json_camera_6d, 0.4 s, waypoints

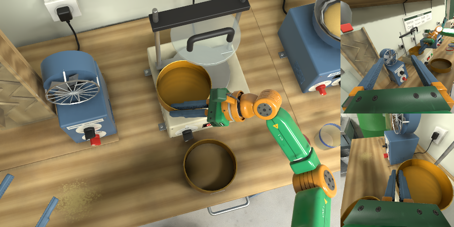R 13 -8 877, -85 5 52, 15 -93 34, 7. L -257 145 651, 42 -83 36, 88 48 7, 80. Camera 989, -1 -33 -94
{"right": {"position": [0.013, -0.008, 0.877], "rotation": [-0.502, -0.364, -0.784, 0.149, -0.930, 0.336], "gripper": 0.007}, "left": {"position": [-0.257, 0.145, 0.651], "rotation": [0.229, -0.290, -0.929, 0.877, 0.475, 0.068], "gripper": 0.080}}

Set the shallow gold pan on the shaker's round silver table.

{"right": {"position": [0.042, -0.066, 0.910], "rotation": [-0.484, -0.448, -0.751, 0.340, -0.888, 0.310], "gripper": 0.000}, "left": {"position": [-0.257, 0.145, 0.651], "rotation": [0.230, -0.289, -0.929, 0.877, 0.475, 0.069], "gripper": 0.080}}
